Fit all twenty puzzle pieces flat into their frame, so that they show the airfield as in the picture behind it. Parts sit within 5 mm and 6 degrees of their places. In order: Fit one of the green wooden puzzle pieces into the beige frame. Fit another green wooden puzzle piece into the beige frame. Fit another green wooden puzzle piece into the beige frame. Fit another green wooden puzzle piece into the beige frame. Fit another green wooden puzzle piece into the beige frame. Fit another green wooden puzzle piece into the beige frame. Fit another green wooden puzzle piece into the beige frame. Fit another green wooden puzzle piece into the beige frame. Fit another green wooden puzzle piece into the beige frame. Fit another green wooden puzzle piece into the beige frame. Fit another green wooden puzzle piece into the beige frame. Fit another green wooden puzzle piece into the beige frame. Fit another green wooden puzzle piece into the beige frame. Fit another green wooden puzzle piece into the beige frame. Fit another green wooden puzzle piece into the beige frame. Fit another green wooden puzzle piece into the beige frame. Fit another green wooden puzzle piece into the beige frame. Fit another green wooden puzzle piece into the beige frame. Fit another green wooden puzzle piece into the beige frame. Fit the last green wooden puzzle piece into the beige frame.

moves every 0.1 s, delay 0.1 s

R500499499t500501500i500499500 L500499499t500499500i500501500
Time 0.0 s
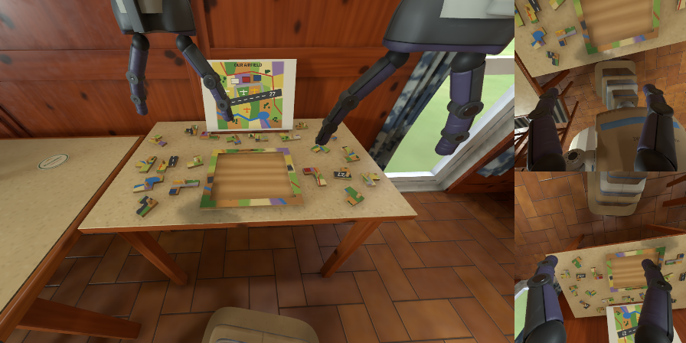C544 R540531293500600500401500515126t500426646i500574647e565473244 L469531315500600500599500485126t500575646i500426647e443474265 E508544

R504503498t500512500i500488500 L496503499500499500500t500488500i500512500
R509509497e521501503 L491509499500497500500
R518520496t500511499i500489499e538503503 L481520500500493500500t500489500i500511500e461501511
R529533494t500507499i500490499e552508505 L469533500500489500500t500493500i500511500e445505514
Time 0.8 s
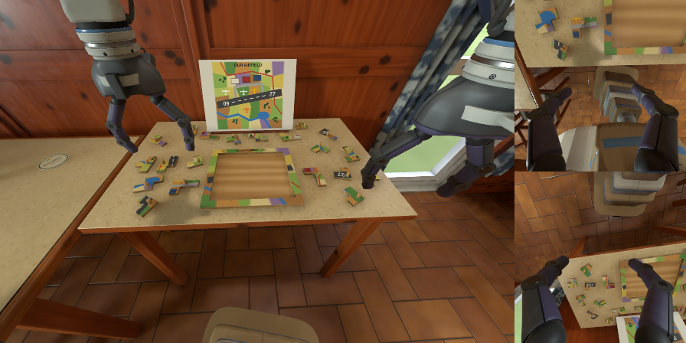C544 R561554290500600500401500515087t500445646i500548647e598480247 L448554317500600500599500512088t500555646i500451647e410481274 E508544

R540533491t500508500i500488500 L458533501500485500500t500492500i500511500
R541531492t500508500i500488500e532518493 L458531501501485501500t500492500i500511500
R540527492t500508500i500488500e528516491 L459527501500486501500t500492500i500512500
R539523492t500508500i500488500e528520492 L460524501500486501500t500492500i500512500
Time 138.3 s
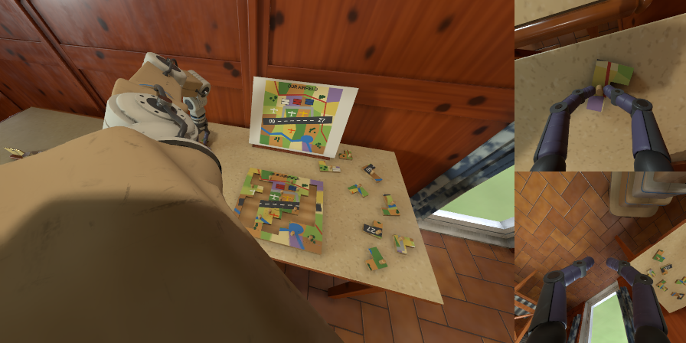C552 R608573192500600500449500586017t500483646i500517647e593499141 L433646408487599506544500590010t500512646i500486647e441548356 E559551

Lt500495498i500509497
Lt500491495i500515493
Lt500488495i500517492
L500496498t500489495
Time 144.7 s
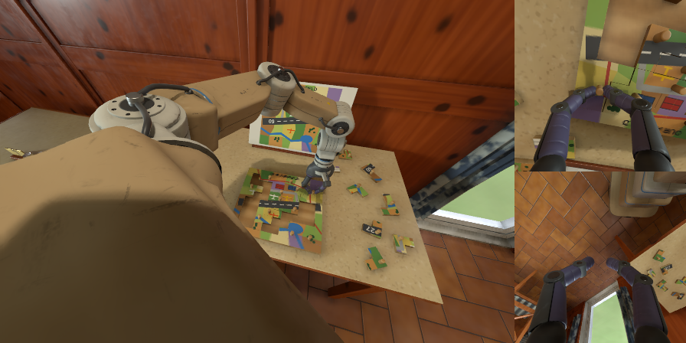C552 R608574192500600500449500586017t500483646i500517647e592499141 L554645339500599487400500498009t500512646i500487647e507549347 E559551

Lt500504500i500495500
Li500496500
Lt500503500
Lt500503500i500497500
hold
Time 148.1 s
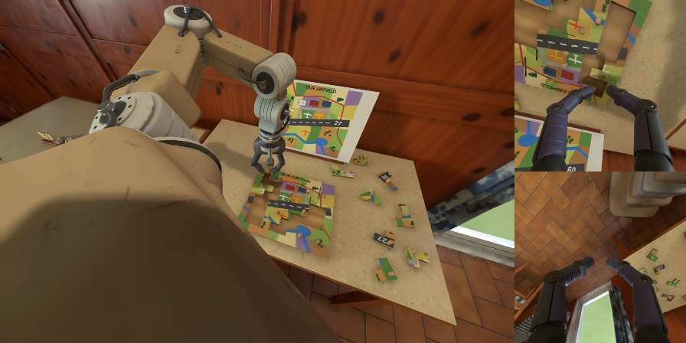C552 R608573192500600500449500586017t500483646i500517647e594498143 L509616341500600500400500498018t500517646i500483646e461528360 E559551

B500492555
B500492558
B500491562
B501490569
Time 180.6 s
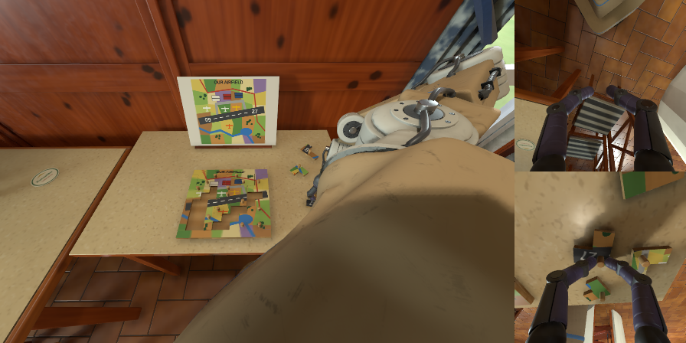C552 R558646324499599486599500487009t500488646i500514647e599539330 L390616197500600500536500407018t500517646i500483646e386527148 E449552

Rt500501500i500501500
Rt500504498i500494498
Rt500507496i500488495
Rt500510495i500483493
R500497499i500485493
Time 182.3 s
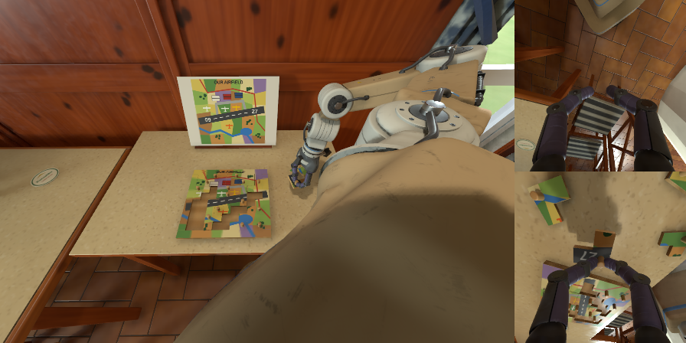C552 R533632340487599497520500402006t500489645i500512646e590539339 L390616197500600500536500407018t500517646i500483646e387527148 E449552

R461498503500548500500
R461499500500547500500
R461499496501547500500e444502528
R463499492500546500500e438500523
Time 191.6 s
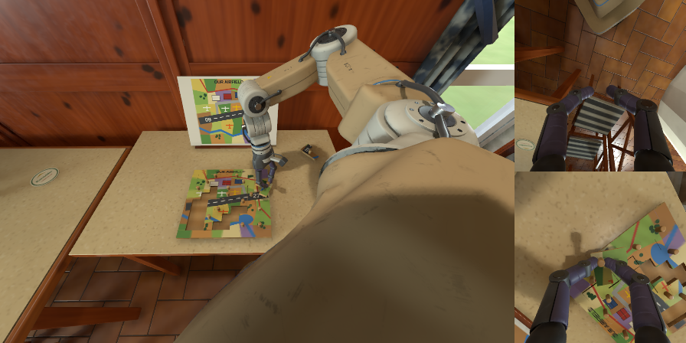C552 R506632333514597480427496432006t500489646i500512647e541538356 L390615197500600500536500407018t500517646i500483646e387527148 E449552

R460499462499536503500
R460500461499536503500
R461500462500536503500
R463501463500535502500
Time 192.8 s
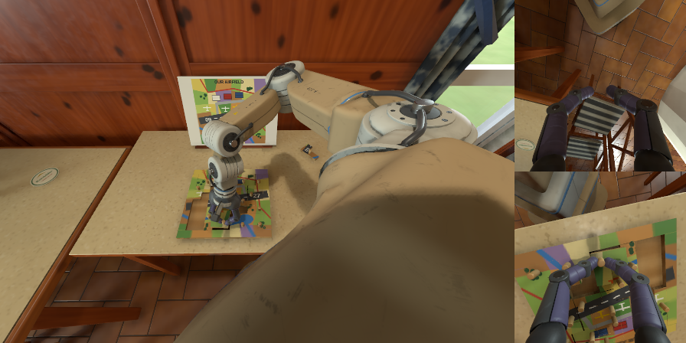C552 R473639303486597481403491524006t500489646i500512647e520552351 L390615197500600500536500407018t500517646i500483646e387527148 E449552

hold
hold
R502501501499498500500
R502503502498496500500
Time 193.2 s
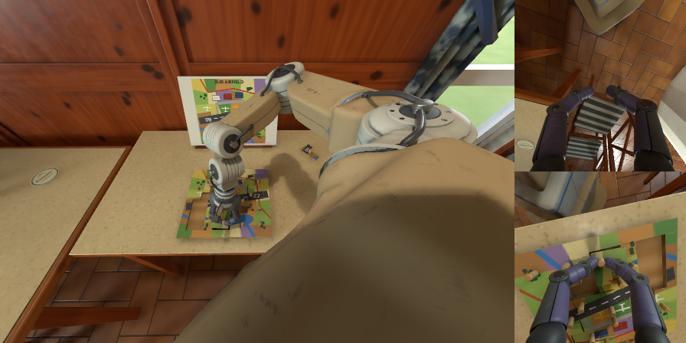C552 R473640304486597481403491523006t500489646i500512647e520552351 L390615197500600500536500407018t500517646i500483646e387527148 E449552

R501504501498498500500
R501504500
R502503499
R503501498
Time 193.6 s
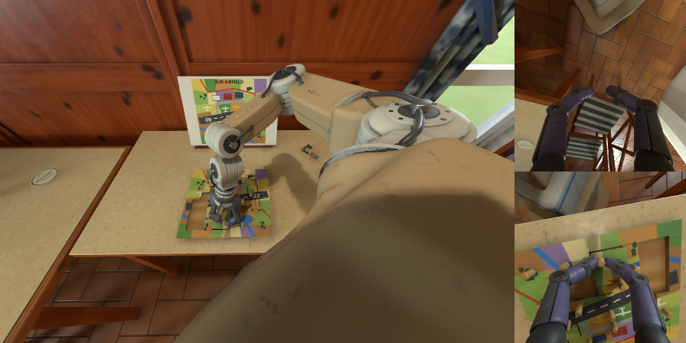C552 R473642304487597479403491522006t500489646i500512647e521553350 L390615197500600500536500407018t500517646i500483646e387527148 E449552

R502499499498500499500
R500499501497500497500
R499501502495500495500e492496498
R499502502494499494500
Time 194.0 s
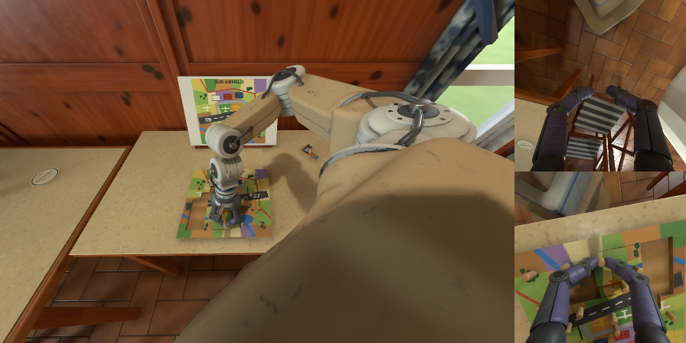C552 R473642304490596476403495522006t500489646i500512647e519553350 L390615197500600500536500407018t500517646i500483646e387527148 E449552

R499502501496499496500
R500502500
R501502500t500510496i500482492
R501502500
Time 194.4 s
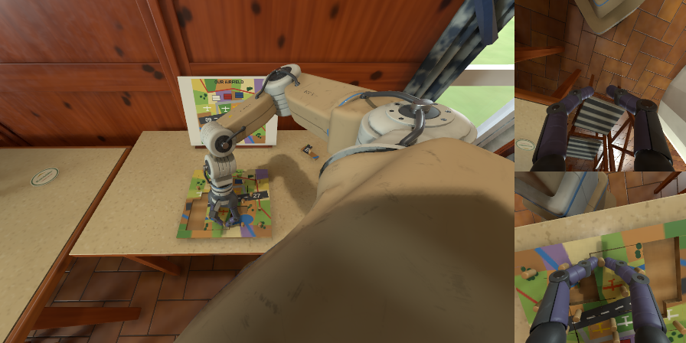C552 R473644304495596471402501521006t500489646i500512647e518553350 L390616197500600500536500407018t500517646i500483646e387527148 E449552

hold
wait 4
R502499500
hold
hold
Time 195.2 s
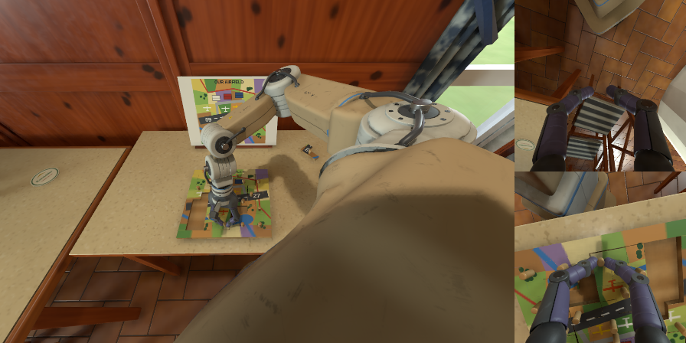C552 R473644304495596471402501521008t500488647i500512647e518553350 L390615197500600500536500407018t500517646i500483646e387527148 E449552

hold
Rt500506498i500491497
Rt500499500i500499500
Rt500498500i500502500
Rt500496500i500504500
Rt500495499i500505499
Rt500495499i500505499
Ri500503500
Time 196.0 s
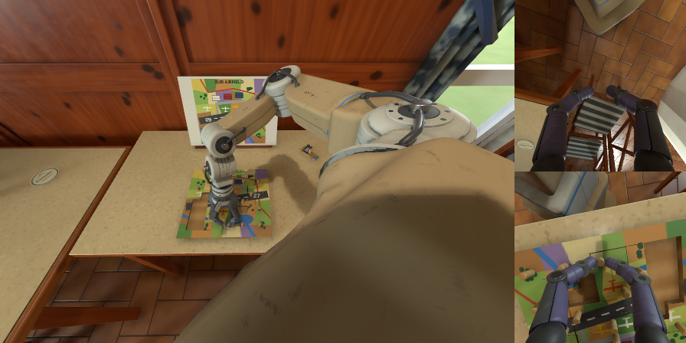C552 R473644304495596471402501521016t500484646i500516646e518553350 L390615197500600500536500407018t500517646i500483646e387527148 E449552

Rt500499500i500500501
hold
Ri500499500
R501493499t500501500
R501481499
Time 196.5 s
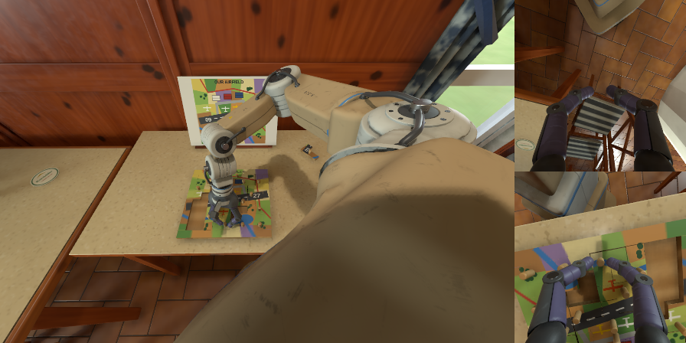C552 R473643304495596471402501521018t500482646i500517647e518553350 L390615197500600500536500407018t500517646i500483646e387527148 E449552

R505475501500501500500
R513478505
R527483512499501500500
R544489519498501500500
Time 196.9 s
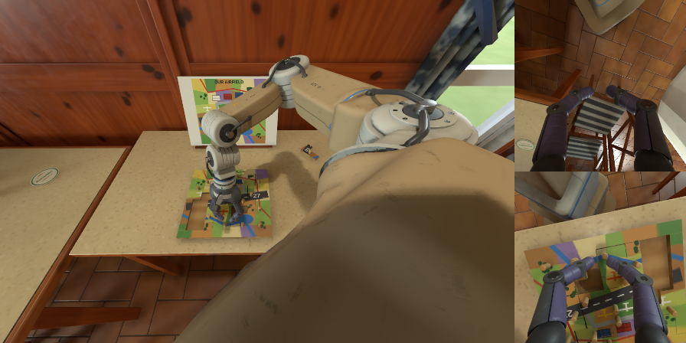C552 R481634308494595471403500523018t500483646i500517647e526548353 L390616197500600500536500407018t500517646i500483646e387527148 E449552

R557494520497502501500
R563497518497502501500
R564498512497502500500
R566499507497502500500
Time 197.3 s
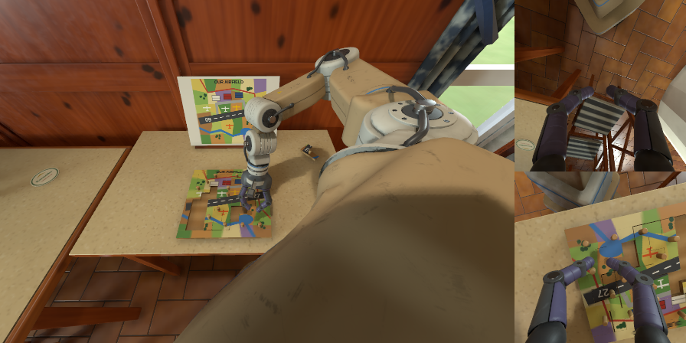C552 R504632314491594467403500526018t500483646i500517647e556545354 L390615197500600500536500407018t500517646i500483646e387527147 E449552

R566499500498502500500
R565499494498502500500
R564500488497502500500
R564501482497502500500
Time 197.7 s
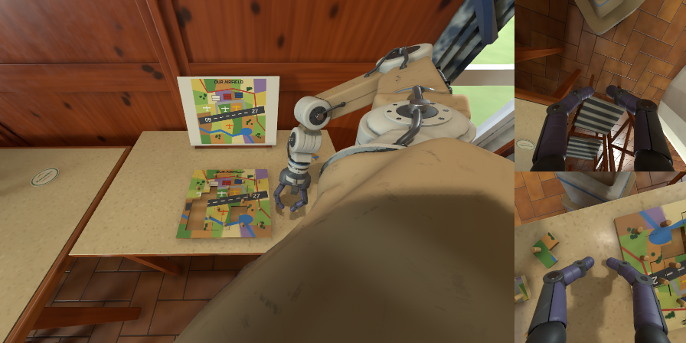C552 R536633311489593464404500529018t500483646i500517647e586540342 L390615197500600500536500407018t500517646i500483646e387527148 E449552

R559502478498502500500e548484458
R550504477498501501500e538485460
R537508480498501501500e523490472
R525513486
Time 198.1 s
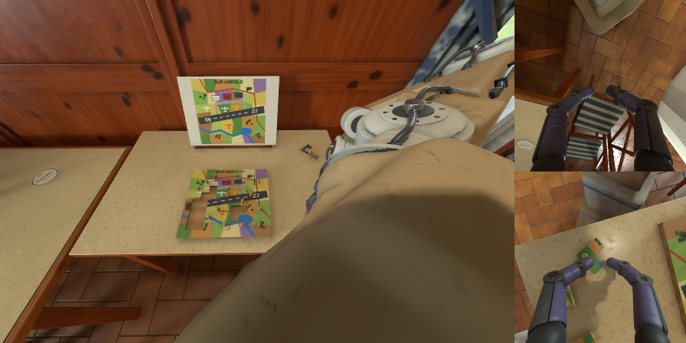C552 R554635303487591462405499531018t500483646i500517647e602533325 L390615197500600500536500407018t500517646i500483646e386527148 E449552

R513513492
R506507497
hold
hold
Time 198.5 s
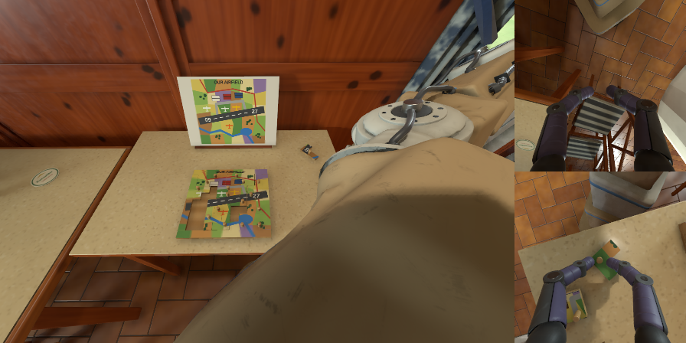C552 R557639301487591461405500531018t500483646i500517647e602534325 L390616197500600500536500407018t500517646i500483646e386527148 E449552

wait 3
R500499499
hold
hold
R500505499
R500511498
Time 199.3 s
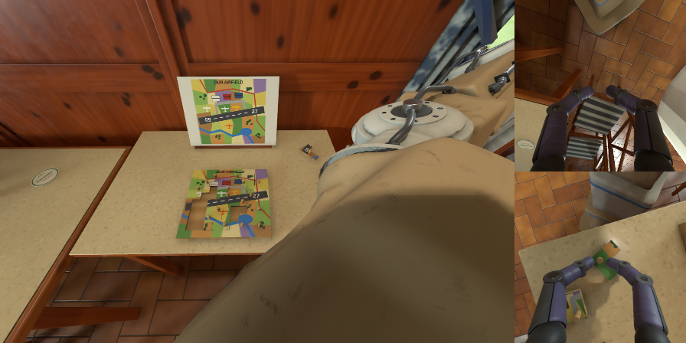C552 R557639301487591461405500531018t500483646i500517647e602534326 L390616197500600500536500407018t500517646i500483646e386527148 E449552

R500513499e489504514
R500511500e490503513
R501508500e492502509
R501504499e494500506
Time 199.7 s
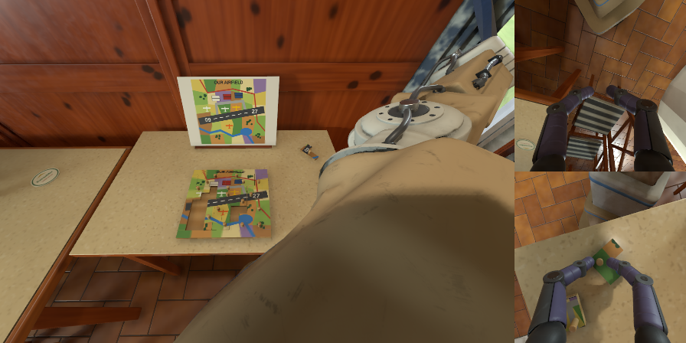C552 R557645301487591461405500531018t500483646i500517647e598536331 L390616197500600500536500407018t500517646i500483646e386527148 E449552

Re497500503
hold
hold
hold
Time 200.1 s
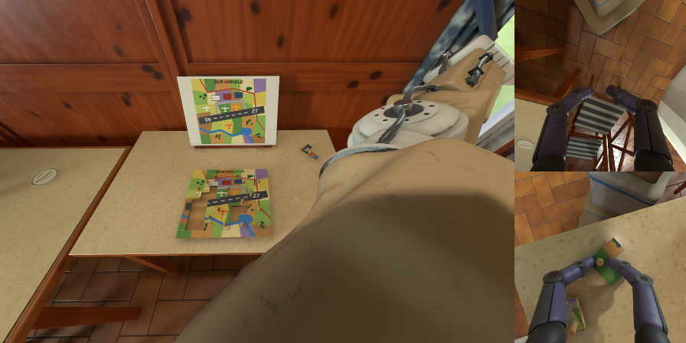C552 R557645300487591461405500531018t500483646i500517647e597535332 L390615197500600500536500407018t500517646i500483646e386527148 E449552

Rt500504500i500495500
hold
Rt500504500i500495500
Rt500504500i500495500
Rt500502500i500499500
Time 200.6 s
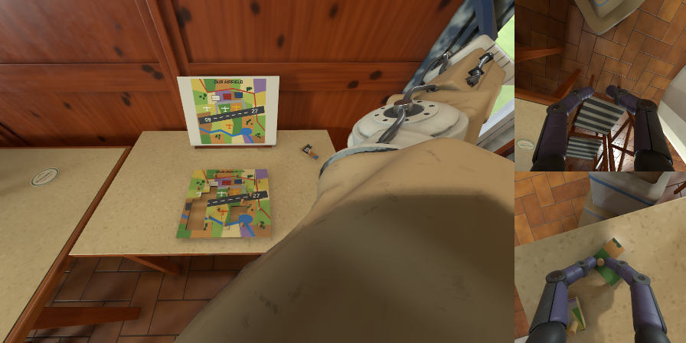C552 R557645300487591461405500531008t500487646i500512647e597535332 L390615197500600500536500407018t500517646i500483646e386527148 E449552

Rt500503499i500494498
Rt500507497i500488495
Rt500510495i500483492
R500497499
R500487500t500511496i500484493
R500477501500499500500
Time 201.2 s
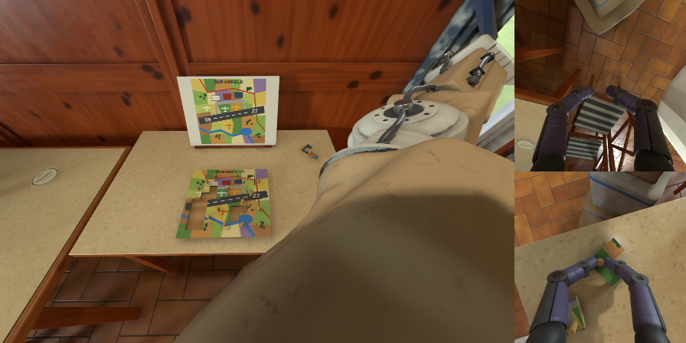C552 R557643301487591461405500531006t500488645i500511646e598534330 L390615197500600500536500407018t500517646i500483646e386527148 E449552

R495473502500495500500
R487476505500488500500
R476482512499475501500
R465489517499464501500
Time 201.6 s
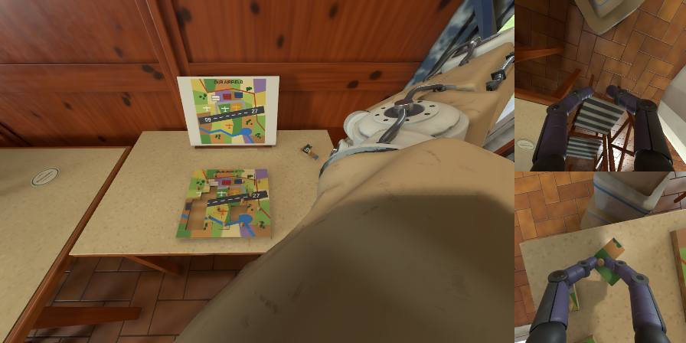C552 R551634304494591460401499511006t500488646i500511646e596534333 L390615197500600500536500407018t500517646i500483646e386527149 E449552

R459494518498459501500
R456496517498458500500e423527547
R454497514499457500500e411519539
R454498513499456500500e404507528
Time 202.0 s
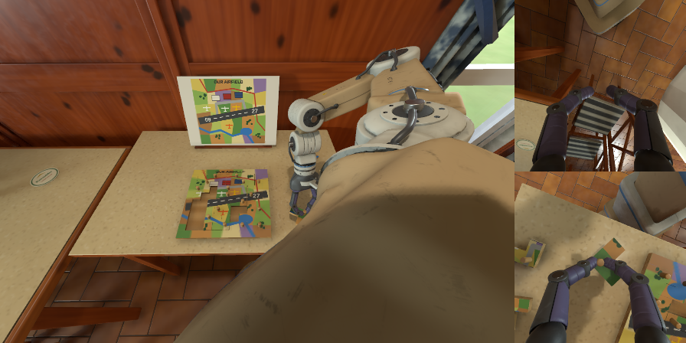C552 R534632311519590461413497451006t500488646i500511646e565545352 L390615197500600500536500407018t500517646i500483646e387527148 E449552

R455499509498456500500e402493515
R454498509499456500500e399481502
R454498507499456500500e402473487
R454499506499456500500e408476475
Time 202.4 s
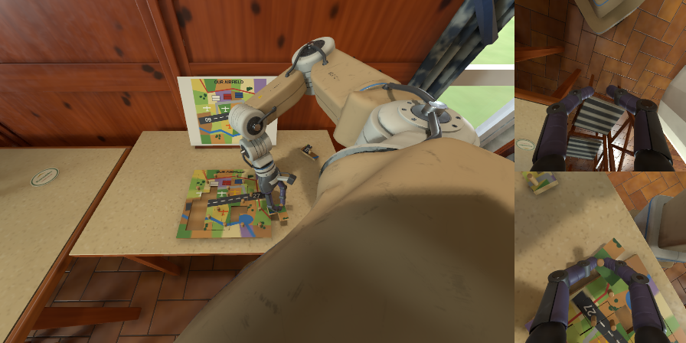C552 R515632316540589478461495408006t500488646i500511646e524539353 L390616197500600500536500407018t500517646i500483646e387527148 E449552

R455499504499457499500e421486466
R456499501499458499500e432491460
R456499499499457499500e438489454
R456500499499457500500e448489451
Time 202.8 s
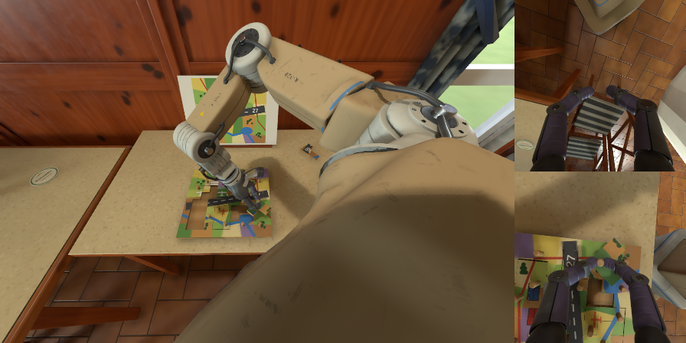C552 R495632318547588505524493403006t500488646i500511646e494533336 L390615197500600500536500407018t500517646i500483646e387527148 E449552

R462503497500461500500e461497456
R469504497500467500500e473501461
R478507498500476500500
R487510498500486500500
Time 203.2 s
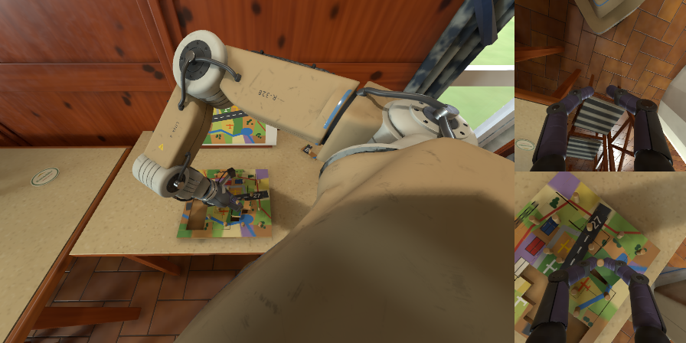C552 R481634318541587527567492426006t500488646i500511646e481532320 L391615197500600500536500407018t500517646i500483646e388527148 E449552

R495513499500493500500
R500514500
R502508500e501511501
hold
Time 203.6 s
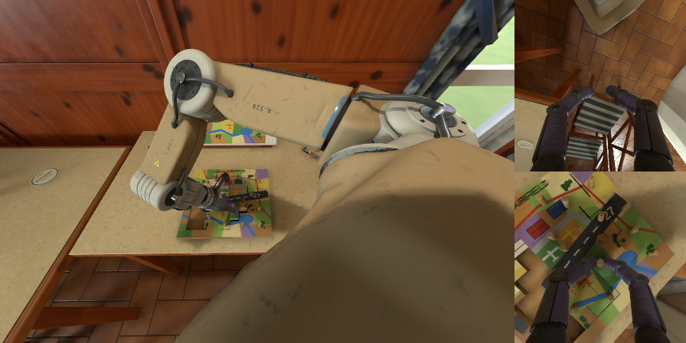C552 R479639318539587529571491430006t500488646i500511646e479537318 L391615197500600500536500407018t500517646i500483646e387527148 E449552

R501500500
hold
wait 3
R502498500
R503498500
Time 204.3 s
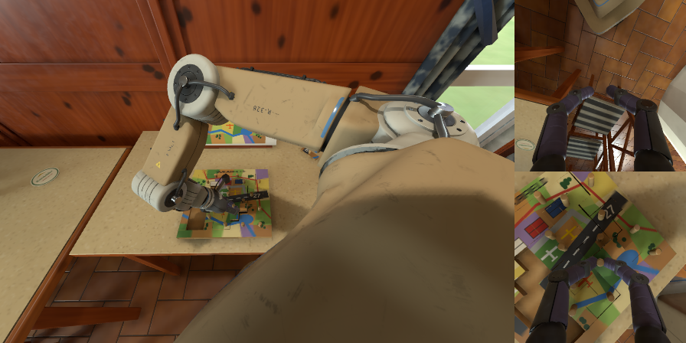C552 R479640318539587529571492430006t500488646i500511646e479538318 L391616197500600500536500407018t500517646i500483646e387527148 E449552

hold
hold
hold
R501501501500500501500
R501503501
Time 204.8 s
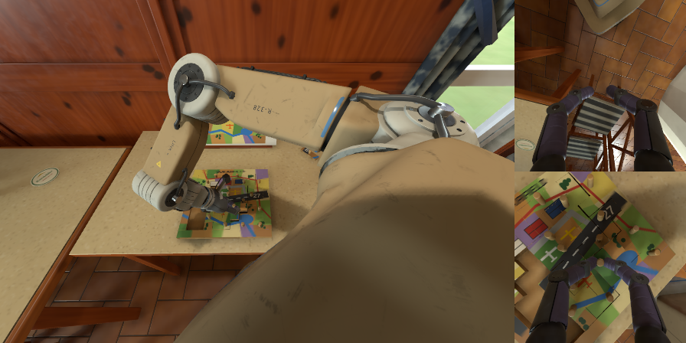C552 R479639318539587529571492430006t500488646i500511646e479538319 L391616197500600500536500407018t500517646i500483646e387527148 E449552

R502504501500500501500
R502504500
R501502500
R500500500
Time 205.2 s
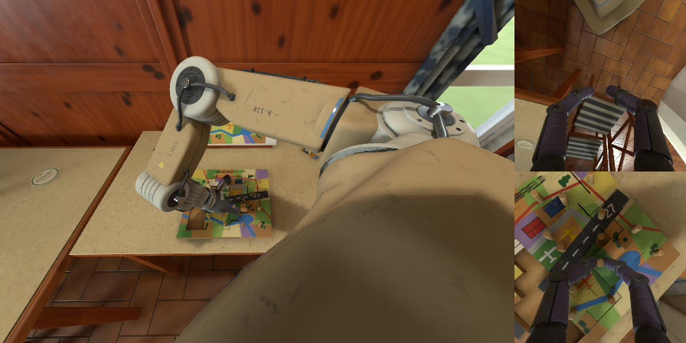C552 R479642318538588529571493430006t500488646i500511646e479539319 L391616197500600500536500407018t500517646i500483646e387527148 E449552

R501500500500500502500
R503500500500500505500
R504501500500500508500
R504501500499500509500
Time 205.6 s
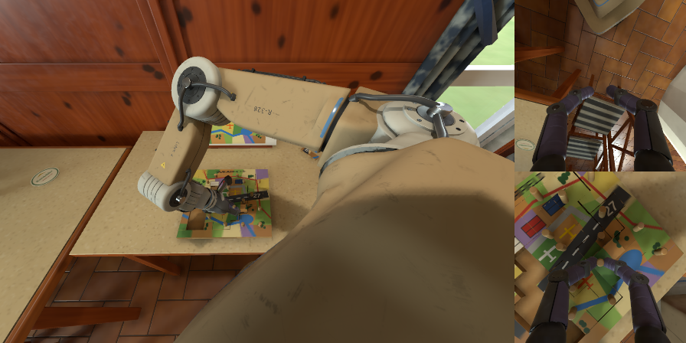C552 R479642318534589529572496430006t500488646i500511646e481538322 L391616197500600500536500407018t500517646i500483646e388527148 E449552

R503502500
R502502500500500502500
R502502500
R502502500
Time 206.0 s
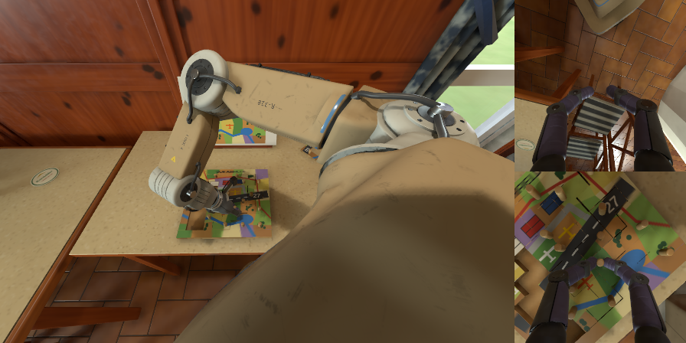C552 R480644318527592529572501430006t500488646i500511646e482538324 L390616197500600500536500407018t500517646i500483646e387527148 E449552

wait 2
Rt500508496i500488495
Rt500503499i500496499
Rt500499500i500501500
Rt500497500i500503500
Rt500495500i500504500
hold
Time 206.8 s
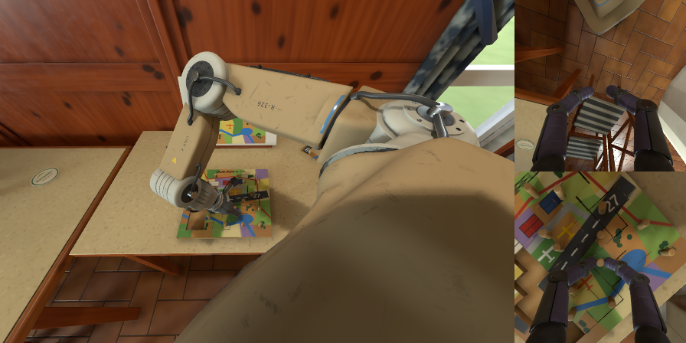C552 R480644318527592529572501430011t500486646i500514647e482539324 L391616197500600500536500407018t500517646i500483646e387527148 E449552

Rt500498500i500503500
hold
Ri500502500
hold
R501497500
R501487499
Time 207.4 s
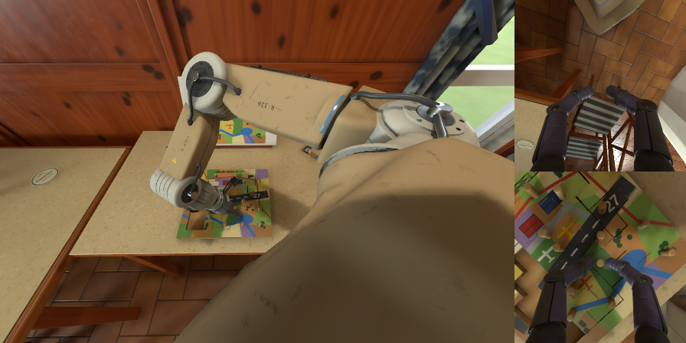C552 R480644318527592529572501430017t500483646i500517646e482539324 L391616197500600500536500407018t500517646i500483646e387527148 E449552

R503477500
R509476504499500500500
R516481509498500501500
R529487519497500502500t500499500
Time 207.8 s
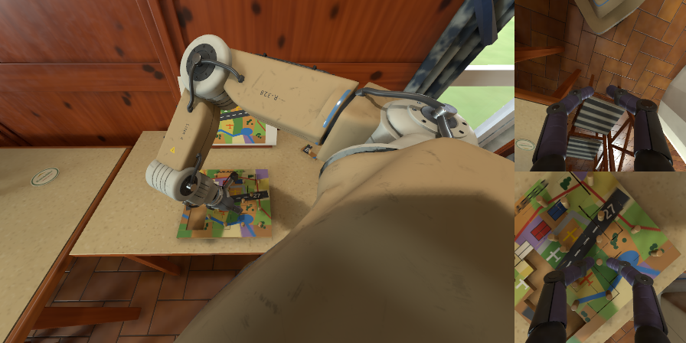C552 R482636319527592528572500430017t500483646i500517647e486531329 L391616197500600500536500407018t500517646i500483646e387527148 E449552

R541491527496500503500
R549495530495500504500e554497545
R552497530495500504500
R552497528495500504500e574504538
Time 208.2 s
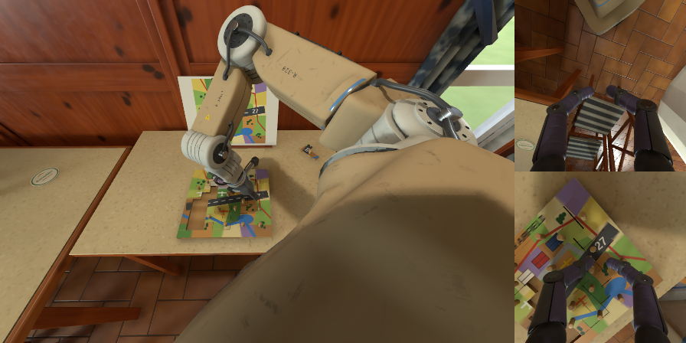C552 R499633330522595522572500430018t500482646i500517647e509528347 L391615197500600500536500407018t500517646i500483646e387527148 E449552

R554497527495499504500e585507531
R554499525496499504500e593512519
R556499524496500504500e606515506
R555499522496500504500e604516489
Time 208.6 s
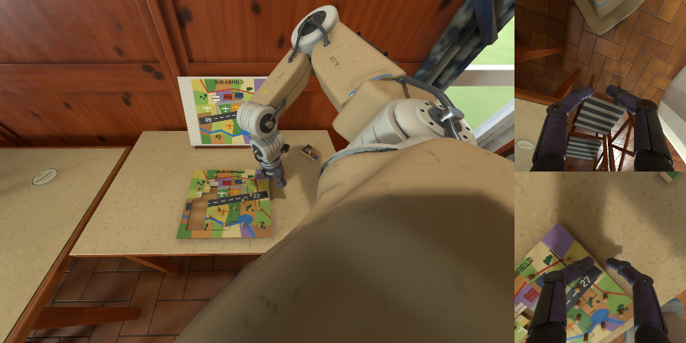C552 R522632341515598515573499431018t500482646i500517647e551532355 L390615197501600500536500407018t500517646i500483646e387527147 E449552

R555499520496500505500e601518471
R557500518496499504500e592520458
R557500516496499504500e574514452 Le500500502
R558500515496500504500e557503453
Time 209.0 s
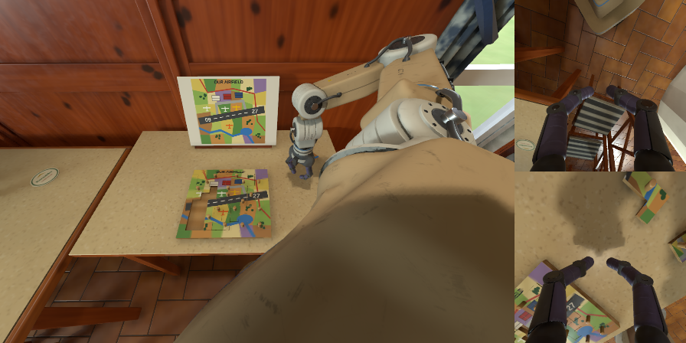C552 R545633350508599508573500432018t500482646i500517647e590541339 L390615197500600500536500407018t500517646i500483646e386527148 E449552

R559500514496500503500e541493459
R552501512497499504500e528492467
R544504509498499503500e518494477
R531511505498499502500e507500490
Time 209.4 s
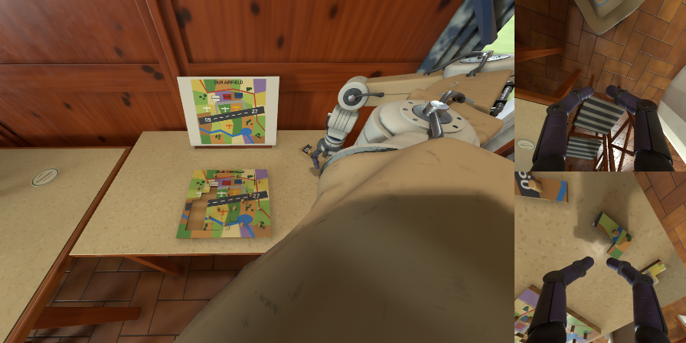C552 R568634356502600502573500432018t500482646i500517647e603538324 L390616197500600500536500407018t500517646i500483646e386528148 E449552

R520515502
R509509500
R503502499
hold
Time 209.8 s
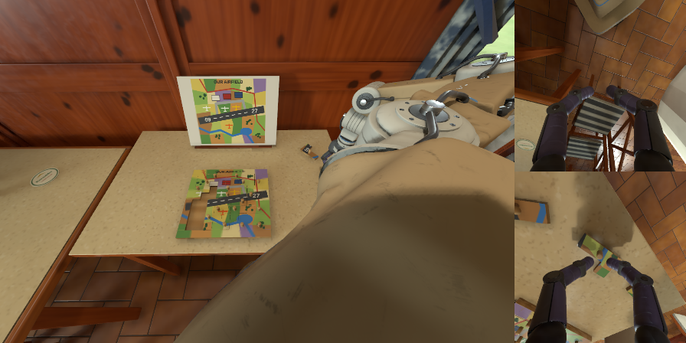C552 R575639357500600500574500433018t500482646i500517647e604538323 L390615197500600500536500407018t500517646i500483646e386527148 E449552

hold
hold
hold
R499498499
R498498499
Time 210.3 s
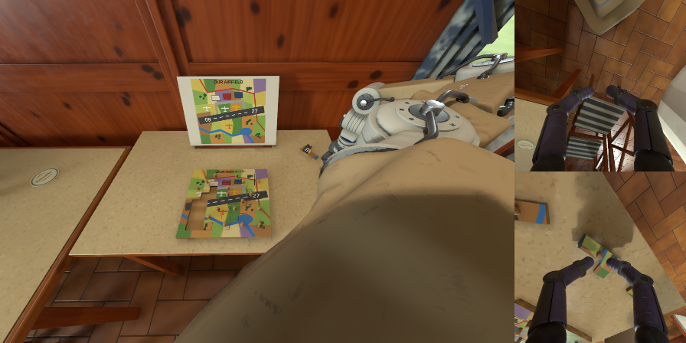C552 R575638357501600500574500433018t500482646i500517647e604538323 L390615197500600500536500407018t500517646i500483646e386527148 E449552

hold
hold
hold
R501505498
R501512498
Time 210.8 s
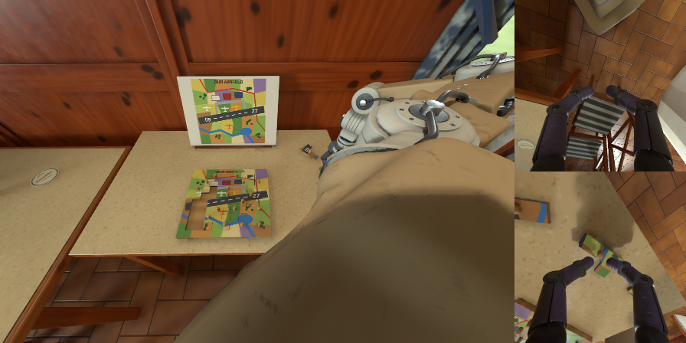C552 R575639357501600500574500433018t500482646i500517647e603538324 L390615197500600500536500407018t500517646i500483646e386527148 E449552

R501513499
R500510499
R500507499
R500504499
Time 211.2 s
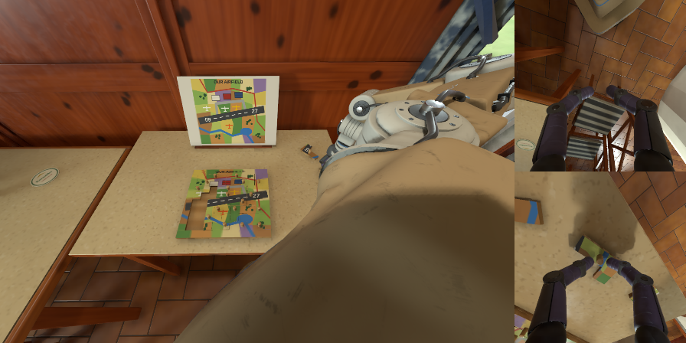C552 R575644357501600500574499433018t500482646i500517647e602539326 L390615197500600500536500407018t500517646i500483646e386527148 E449552

hold
R500499499
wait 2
Rt500505500i500495500
hold
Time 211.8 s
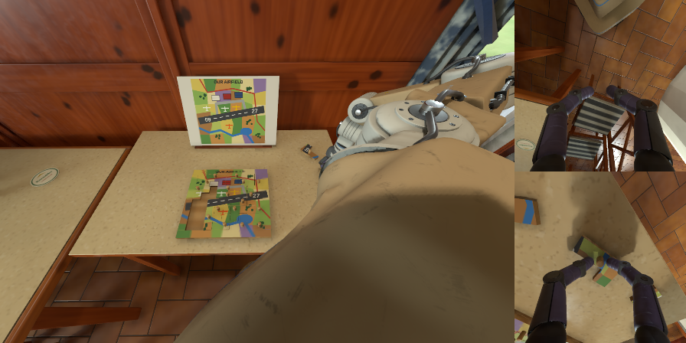C552 R575645357501600500574500433014t500484646i500515647e601539326 L390615197500600500536500407018t500517646i500483646e386527148 E449552

Rt500505500i500495500
Rt500505500i500495500
Rt500501500i500499500
Rt500504498i500493497
Rt500508496i500487494
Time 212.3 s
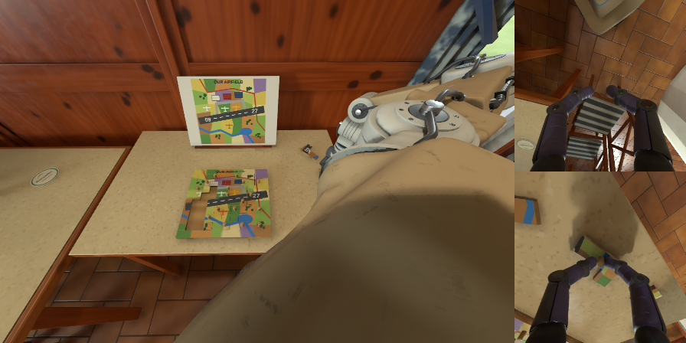C552 R575645357501600500574500433009t500487646i500513647e601539326 L390615197500600500536500407018t500517646i500483646e386527148 E449552

Rt500511495i500484492
R500492500i500485493
R500480500i500484493
R496473498i500485494
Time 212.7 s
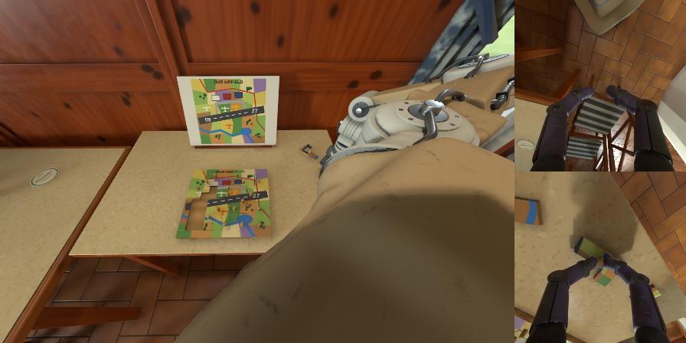C552 R575642357500600500574500433007t500488646i500511646e603538324 L390615197500600500536500407018t500517646i500483646e386527148 E449552

R490473495500501500500e504498493
R477478490e500501501
R460485485500502500500e491501514
R448492481500502500500e481502526
